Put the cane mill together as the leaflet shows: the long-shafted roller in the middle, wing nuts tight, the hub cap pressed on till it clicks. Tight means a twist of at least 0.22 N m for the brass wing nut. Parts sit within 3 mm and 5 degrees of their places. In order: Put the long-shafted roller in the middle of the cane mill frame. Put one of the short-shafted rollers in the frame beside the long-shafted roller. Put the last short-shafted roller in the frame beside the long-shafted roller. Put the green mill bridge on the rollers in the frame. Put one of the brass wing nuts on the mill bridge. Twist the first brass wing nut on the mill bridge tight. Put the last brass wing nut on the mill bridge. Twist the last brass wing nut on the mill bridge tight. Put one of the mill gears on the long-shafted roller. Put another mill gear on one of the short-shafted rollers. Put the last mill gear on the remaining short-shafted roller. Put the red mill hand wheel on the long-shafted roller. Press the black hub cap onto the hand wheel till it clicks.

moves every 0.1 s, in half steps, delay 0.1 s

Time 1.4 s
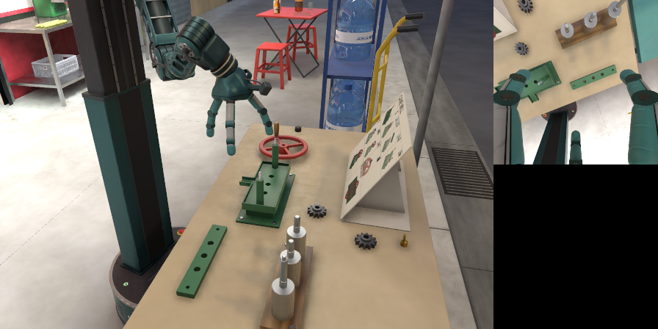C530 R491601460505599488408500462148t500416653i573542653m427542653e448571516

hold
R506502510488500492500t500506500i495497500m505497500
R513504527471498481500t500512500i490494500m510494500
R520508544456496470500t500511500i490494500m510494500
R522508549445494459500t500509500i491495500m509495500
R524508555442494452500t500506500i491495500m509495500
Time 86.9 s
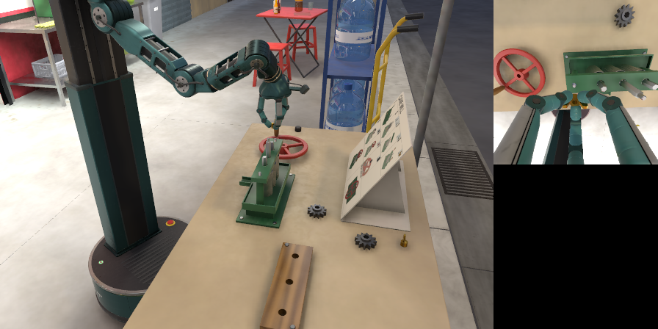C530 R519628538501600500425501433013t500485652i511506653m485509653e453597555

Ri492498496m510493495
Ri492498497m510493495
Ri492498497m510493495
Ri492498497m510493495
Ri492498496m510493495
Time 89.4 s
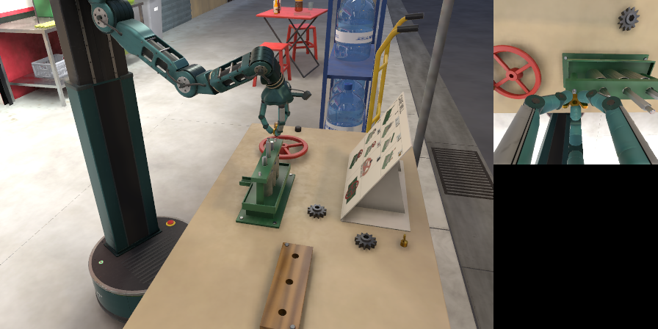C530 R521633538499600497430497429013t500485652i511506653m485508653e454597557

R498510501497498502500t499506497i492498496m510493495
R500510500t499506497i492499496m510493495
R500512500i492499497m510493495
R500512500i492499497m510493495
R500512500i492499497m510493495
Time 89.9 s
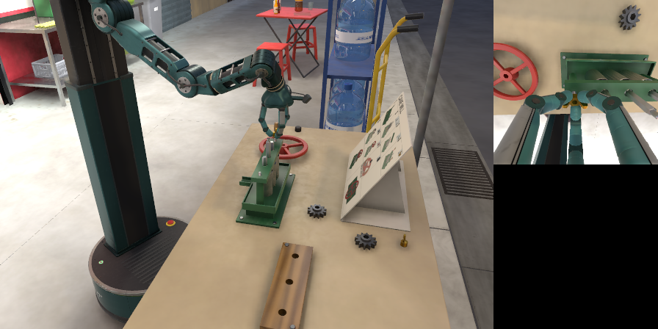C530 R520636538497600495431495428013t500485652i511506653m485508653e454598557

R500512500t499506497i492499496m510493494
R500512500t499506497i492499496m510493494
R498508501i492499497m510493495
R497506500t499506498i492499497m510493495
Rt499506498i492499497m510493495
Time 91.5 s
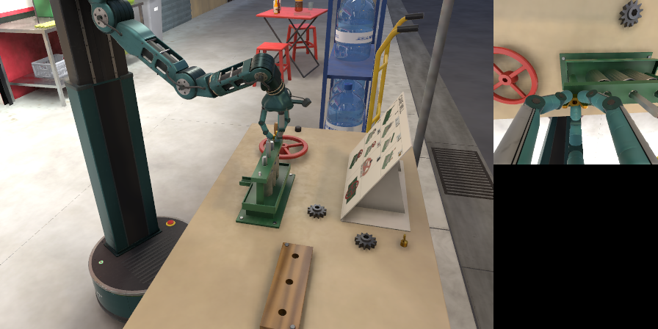C530 R520639538497600496426495433013t500485652i511506653m486508653e453600558

R497502500501562502500i492499497m509493495
R497502500498560501500i492499497m509493495
R497502500498546501500i492499497m509493495
R497502500500530500500i492499497m509493495
R497502500500516500500i492499497m509493495
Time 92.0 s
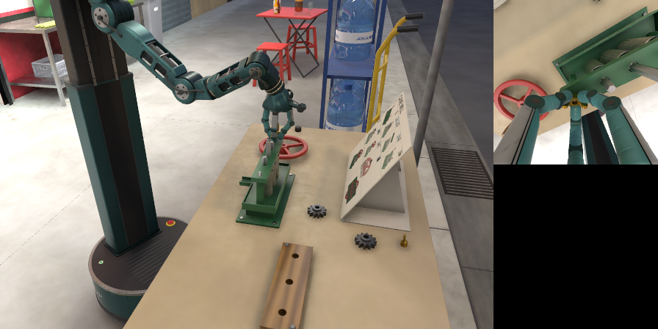C530 R520639538495600498403495476013t500485652i511506653m486508653e451605562

Ri492499497m509493495
Ri492499497m509493495
Rt499506497i492499497m509493495
Rt499506497i492499497m509493495
Rt500503499i496499499m505496498
Rt500500501i499500500m501500500
R498502501t500499500i501500500m499500500
R500504503t500499500i502501500m499501500
R502504506498500501500t500498499m498501499
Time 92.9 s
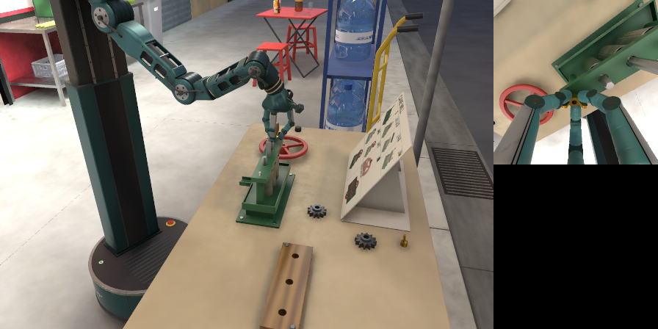C530 R520639538495600498402495483015t500484653i511506653m485509653e450605562

R503500508497500500500t500497500i503502500m498501500
R504498509t500490500i511506499m493504500
R506498511496500498500t500483500i516510498m489506500
R506498511t500479499i521512498m486508500
R507498510496500498500t500486500i514508500m487507500
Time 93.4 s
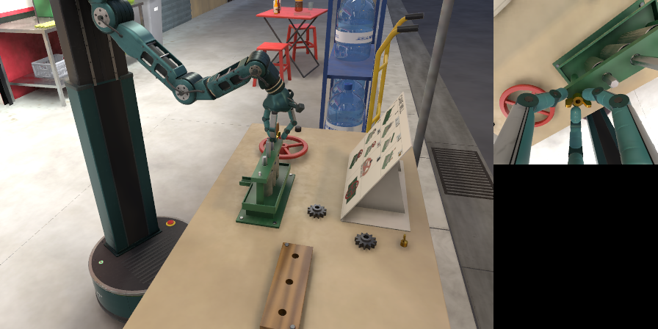C530 R521639540495600496402495483035t500473652i521512652m478513653e450606564

R507498510t500495500i507504501
R507498510497500500500i501501501m496502500
R506498508496500498500
R506498508
R503500508497500500500
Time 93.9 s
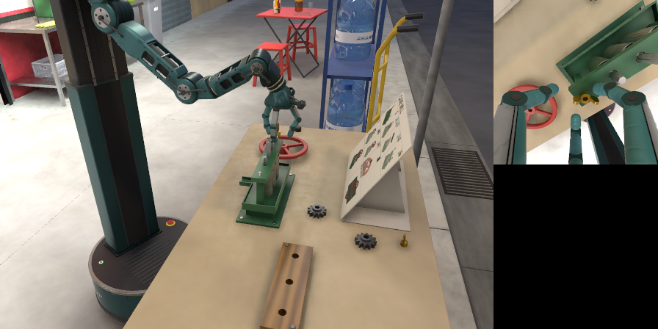C530 R523639542496600493402495483063t500460652i535520652m466520653e451606566

hold
hold
hold
R486500505
R474498515
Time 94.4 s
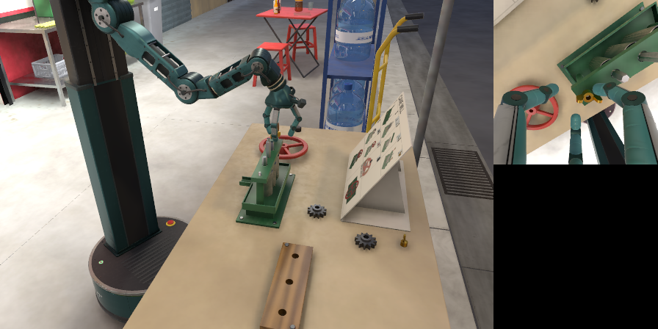C530 R523639543497600491402495483062t500460652i534520653m466520653e451607567

R473498535
R485500551
R510502550
R535500537i496498499
R548500512i495497499
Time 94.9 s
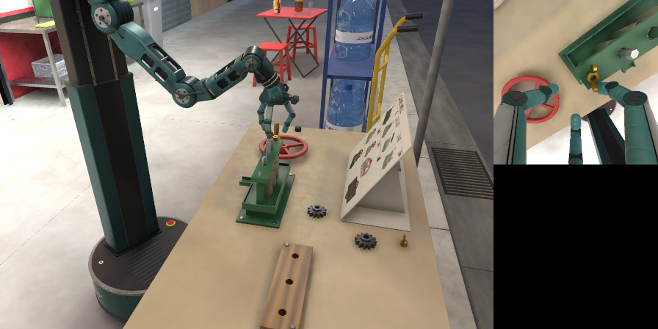C530 R520639551497600491402495483065t500460652i538522653m466520653e448611572

R549500486i494496499
R531500462i494497499
R512500449
R483502450
R463502463i503502501
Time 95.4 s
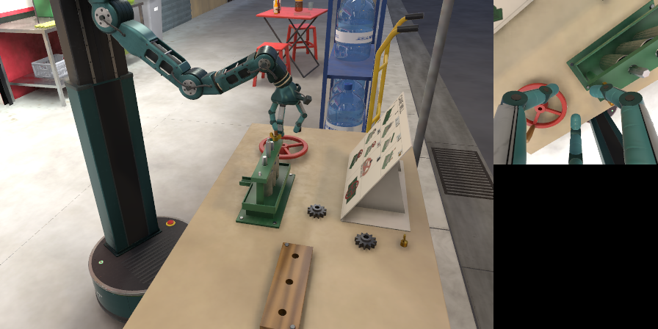C530 R528638548496600491402495483058t500460652i529517651m466520653e454604569

R450504487i505503501
R448504514i506504502
R463504537501500502500i506503502
R487502550i503502501
R517500547
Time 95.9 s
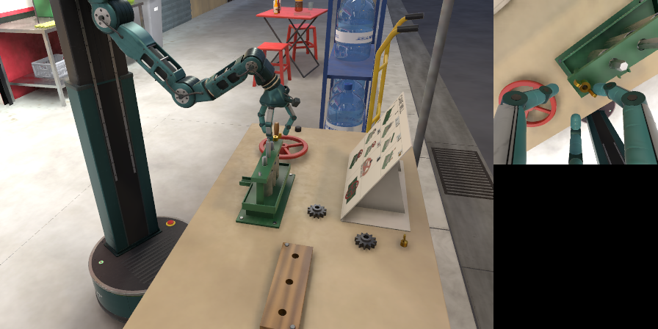C530 R519639547497600491402496483064t500460652i536521653m466520653e448611569

R538502531i497498499
R549500506i495497499
R547500483i494496499
R533500461i494497499
R512500449
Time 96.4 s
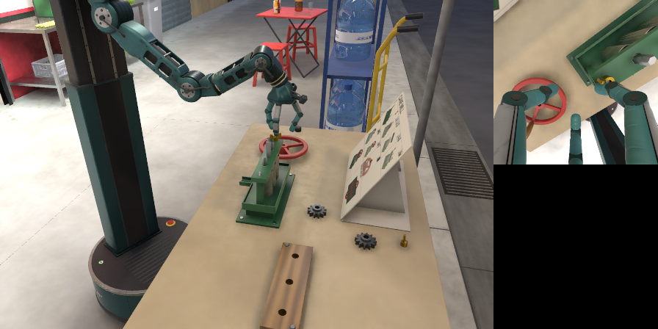C530 R526639552496600492402495484064t500460652i536521653m466520653e453606572

R483504450
R461502461
R449502488i504502501
R449502515i505503501
R466502538i505503501
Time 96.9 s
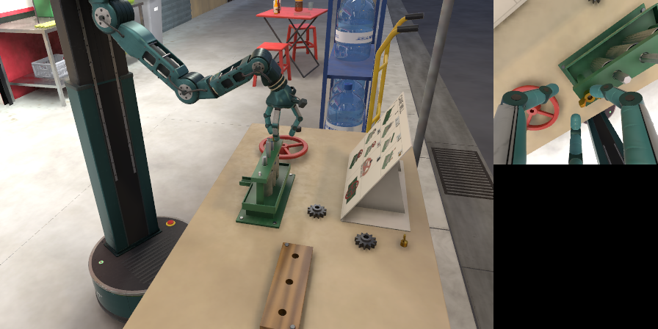C530 R523639543497600491402496482060t500460652i531518652m466520653e450608567

R490500550
R519500546
R541502532i497498500
R549500506i495497500
R547500483i494497499
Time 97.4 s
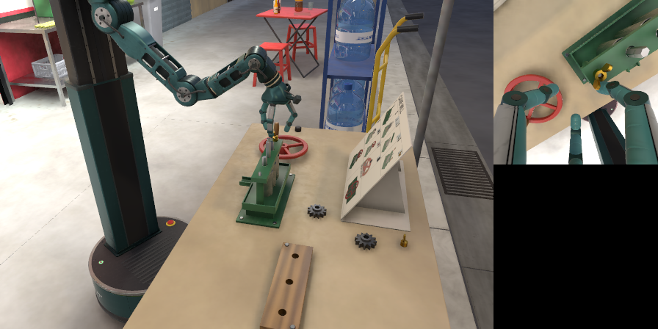C530 R522639553496600491402495483066t500460652i539522653m466520653e450610572

R531500462i494497499
R512500449
R483504450
R460504463i503502501
R447502489i504503501
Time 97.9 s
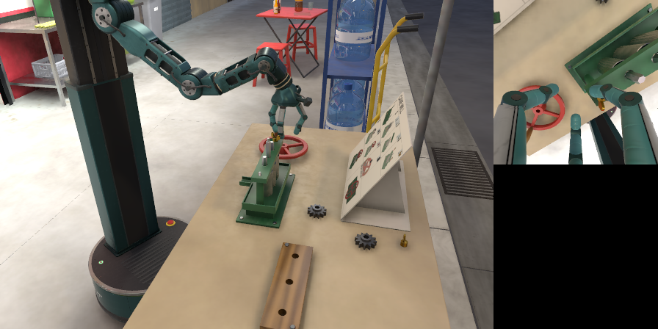C530 R527639546497600491402495483058t500460652i529517651m466520653e454604568

R449502515i505503501
R466502538i504502501
R491500549
R519500546
R538502531i497498499
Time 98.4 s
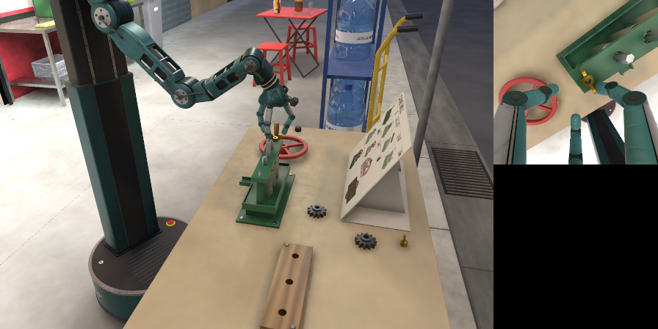C530 R518639550497600491402496483065t500460652i538522653m466520653e448612571

R549502506i495497499
R546500481i494497499
R526498458i495497499
R505500446i497498499
R482504451
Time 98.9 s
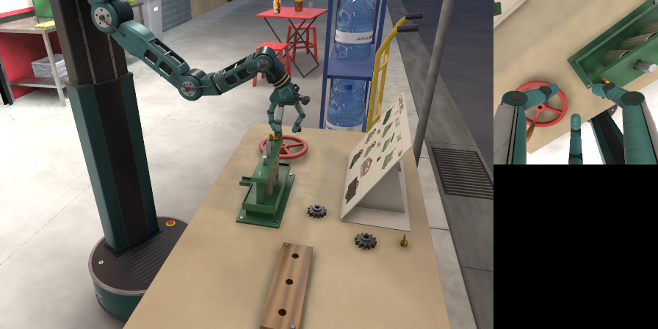C530 R528639550496600492402495483060t500460652i531518652m466520653e454605570

R467504469i504502501
R472504486i505503502
Ri506504502
Ri506504502
Ri506503501
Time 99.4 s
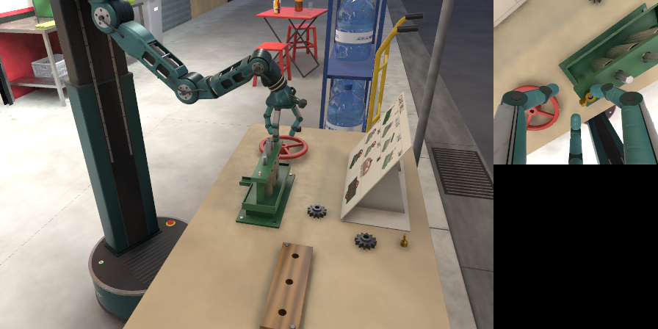C530 R524639544497600491402496482060t500460652i531518652m466520653e451607567

Ri505503501
Ri504502501
R490502497
R489502498
R484502499
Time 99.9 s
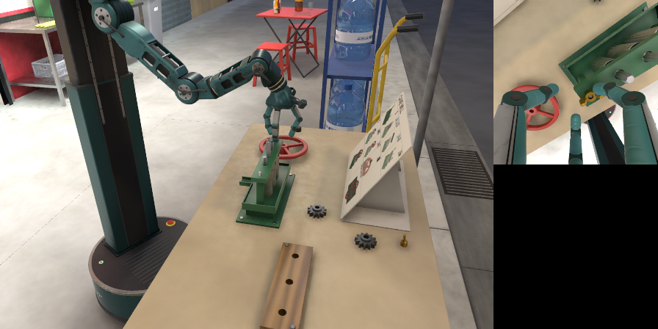C530 R524640544497600491402496482063t500460652i535520653m466520653e451607567

R483502500
R481502501i502501500
R485500504
R486500505i499500499
R486502505
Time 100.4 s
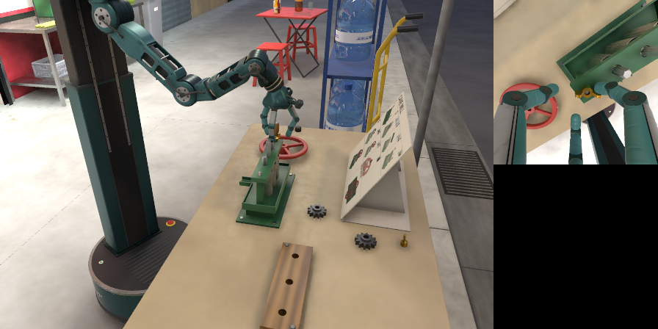C530 R521640544497600491402496482065t500460652i537522653m466520653e449609568

R485502504i497498499
R488500507
R490500510i496497499
R492500513i494497499
R494500515i492496499
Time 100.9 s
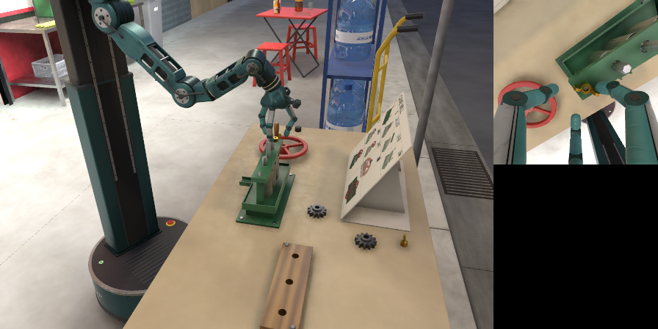C530 R520640545497600491402496482066t500460652i539523653m466520653e448610569

R496500518i490494499
R499500518i488493499
R499500518i486492498
R500500520i484491497
R503500518i482490497
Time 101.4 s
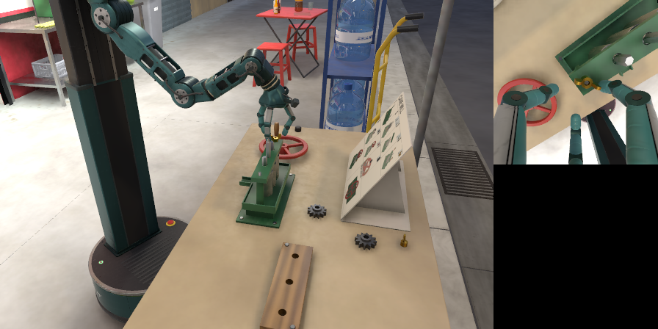C530 R518640548497600491402495483068t500460652i542524654m466520653e448611570

R505500516i481489496
R503500510i492496498
R499500508i505503501
R496500505i509505502
hold
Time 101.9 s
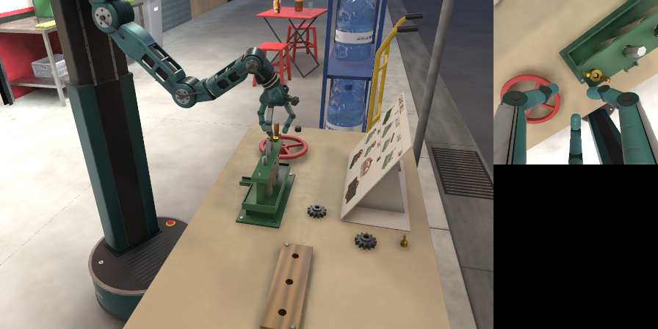C530 R519640552497600491402495483056t500460652i526515650m466520653e448612572

hold
hold
R522498506
R542498509
R549498499
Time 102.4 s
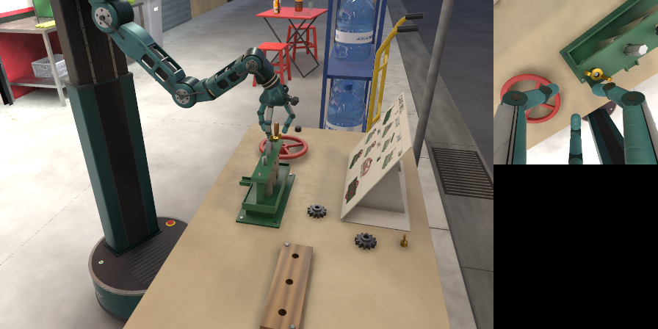C530 R520640552497600492402495483062t500460652i533519652m466520653e448611572

R541500482
R523498463
R515498449
R501500447i505503501
R488502454i512507503
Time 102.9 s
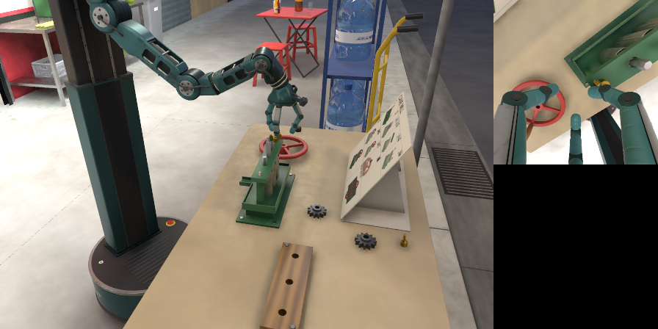C530 R525640550495600493401494485055t500460652i524514650m466520653e453605570

R488502464i519511505
R494504472i525514506
R499504478i527516506
Ri531518506
R499504478i534520506
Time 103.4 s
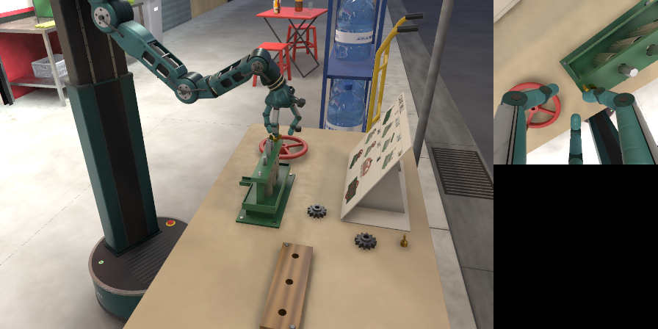C530 R523639546497600492402496483050t500460652i518511648m466520653e451607568

R496504478i537521505
R491506477i540523504
R486506478i543525504
R482506479i545526503
R502506496503500500500i545526502
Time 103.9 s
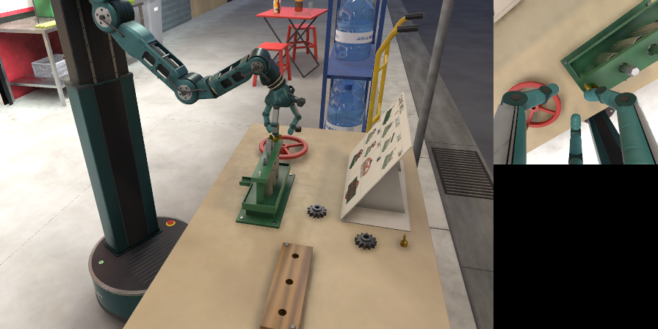C530 R523639546497600492402496482054t500460652i523513649m466520653e450608568

Ri498499500
R510496510i479488500
R500500507i474485500
hold
hold
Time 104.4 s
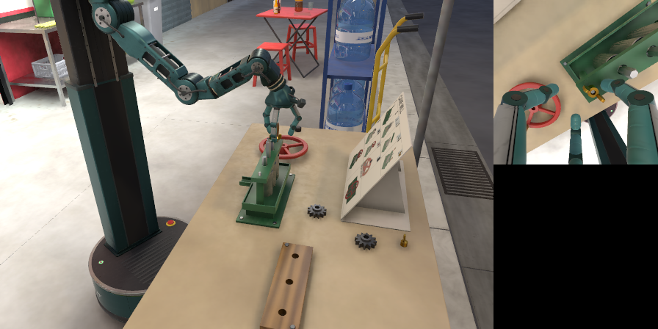C530 R523639546497600493402496483068t500461652i542524653m466520653e451608568

Ri493496499
R495500496t500504500i500500499m505497500
R486498491498500501500
R484492485497500500500t500504501m505497500
R494478482t500504500m504497500
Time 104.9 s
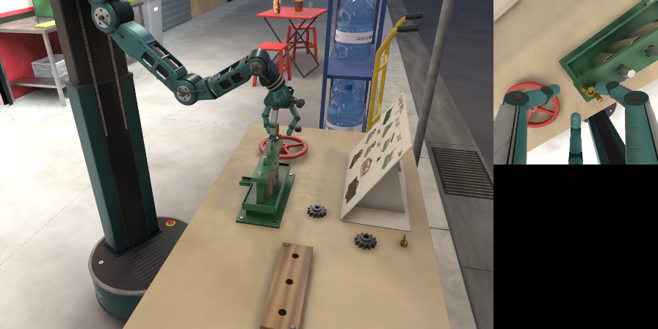C530 R522639545497600493402496482061t500464652i538522652m469518653e450608568

R502464486499500498500t500505500
R504448492497500492500t500503499i496497500m504498499
R501444494493500478500t500501500i499499500m501499500
R498446494488500454500t500501500i494497500
R492454493484500437500i491495500
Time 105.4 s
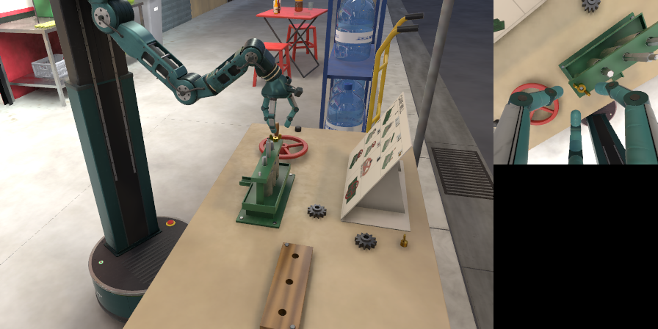C530 R522629542505599489402503482053t500469652i537521652m474515652e450608566

R493462490480498430500i490494500
R494468489480498430500t500504499i498499499m504498498
R499470488479498431500t500501500i499500500m500500499
R501468484480500435500i498499500m499500500
R502462476483502443500t500498501
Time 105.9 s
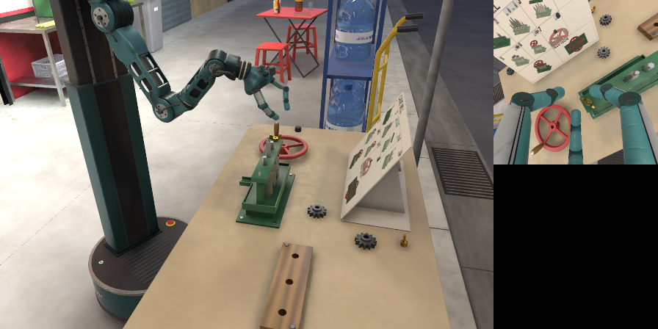C530 R522618539560576474420555476044t500471652i530517652m476514651e428626572

R506450461486504458500
R513432440492508479500
R518420424496512495500
R523418416500514500500
R524422418503516498500
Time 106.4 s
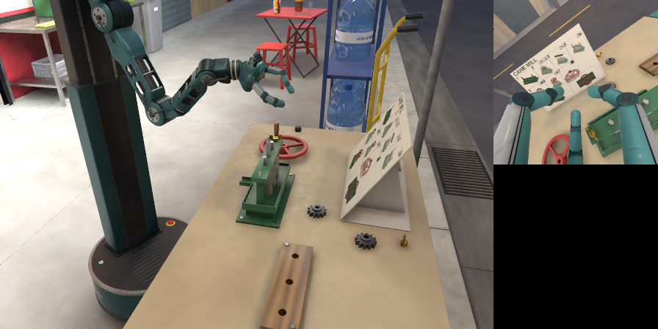C530 R525602527578552464438573472044t500470653i527515652m474515652e425626569

R520422423504516495500
R515432436502514493500
R511450454502510496500
R508470474
R503486488
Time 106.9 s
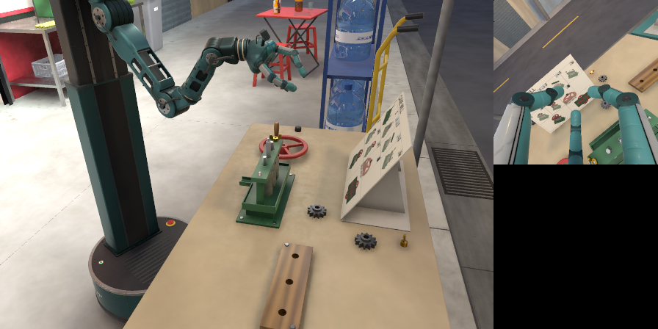C530 R530584508574550456438576482044t500470653i527515652m474515652e438614557

hold
hold
hold
B502500502
B508500505
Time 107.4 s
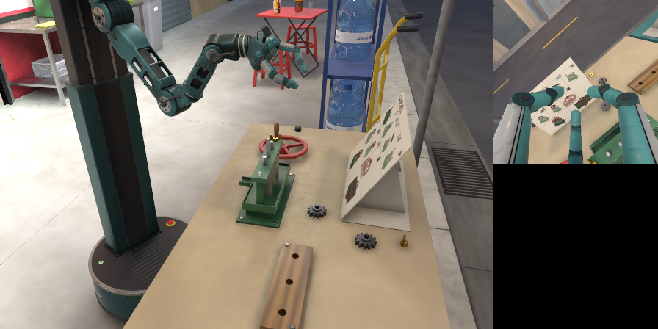C530 R530582507574550456438576482044t500470653i527515652m474515652e439613556

B517500510
R502504496502500499500 B526500515
R505506494 B535501520
R507506495 B543501525
B551501528
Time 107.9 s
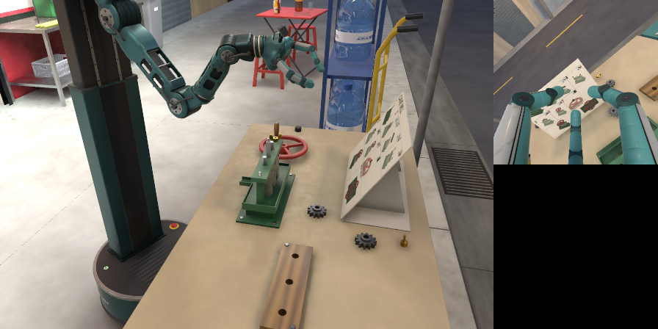C530 R544582506577550460439577479044t500470653i527515652m474515652e448613552

B557502531
R503502501 B562502535
B566502537
B569502538
B571503540
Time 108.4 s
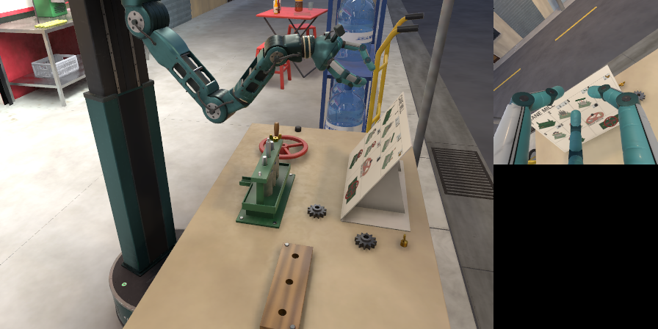C530 R579582507581550470442577472044t500470653i527515652m474515652e477613540

B572503540
B570503538
B567502536
B563502535
B558502533
